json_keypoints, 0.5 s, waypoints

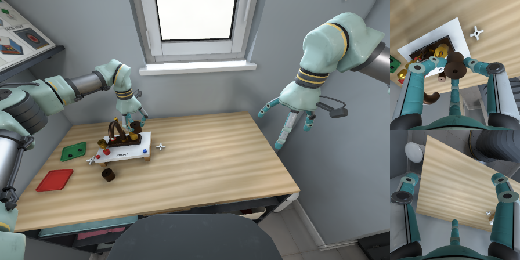R 439 -282 321, 0 0 -100, 0 100 0, 142, tips 0 -82 147, 71 41 147, -71 41 147. L 605 271 192, 0 4 -100, 25 -97 -4, 38, tips 0 27 146, 23 -13 146, -24 -14 146. Base. Camera 109 -1 628, 72 -1 -69, -1 -100 0
{"right": {"points": [439.0, -282.6, 441.4, 438.8, -363.5, 321.3, 438.8, -201.4, 321.5], "thumb": [0.0, -81.8, 146.7], "index": [70.7, 40.8, 146.7], "middle": [-70.7, 40.8, 146.7]}, "left": {"points": [605.3, 266.0, 312.1, 612.2, 242.5, 191.0, 597.6, 298.7, 193.2], "thumb": [0.0, 27.3, 146.0], "index": [22.7, -13.3, 145.6], "middle": [-24.0, -13.7, 146.0]}, "base": [0.0, 0.0, 0.000]}

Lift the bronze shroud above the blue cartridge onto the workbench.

{"right": {"points": [439.3, -282.6, 441.3, 439.0, -363.6, 321.2, 439.0, -201.5, 321.3]}, "left": {"points": [572.6, 183.6, 203.3, 577.6, 166.9, 82.6, 566.7, 209.0, 84.2], "thumb": [0.0, 16.1, 141.7], "index": [8.3, -5.1, 139.0], "middle": [-8.7, -4.6, 139.6]}}
